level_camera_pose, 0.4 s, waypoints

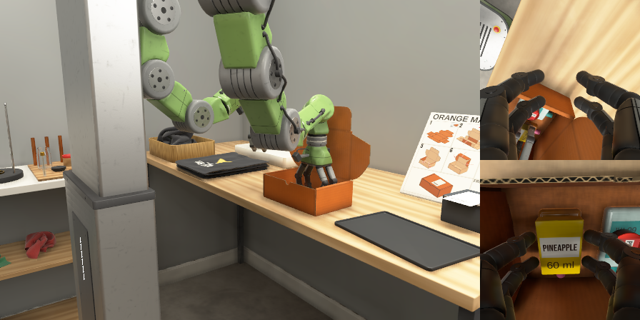R 228 350 1169, 0 100 1, -58 -1 82, 56, tips 18 -36 146, 18 36 146, -18 36 146, -18 -36 147. L 75 235 1357, 4 100 7, 42 -8 90, 37, tips 18 26 146, 18 -26 147, -18 -26 146, -18 27 147. Base. Camera 1211, 0 21 98, 100 1 0
R557588542500600501442499582056t500500500i500500500m500500500r500500500 L519559589504600507542492590037t500500500i500500500m500500500r500500500 B500500500

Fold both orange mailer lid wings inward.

R558567540500600501437500577057r500499500
